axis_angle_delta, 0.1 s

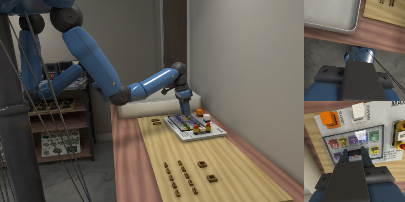R 596 -321 84, 16 -8 -98, -44 -90 0, 39. L 359 55 132, 35 -21 -91, -50 -87 0, 0. Base. Camera -293 -1116 497, 62 74 -28, 76 -65 -4

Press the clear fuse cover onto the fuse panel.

right position: 0.0 0.0 -0.3; gripper: 0.0
left position: 0.0 0.0 0.0; gripper: 0.0
base: 0.0 0.0 0.0
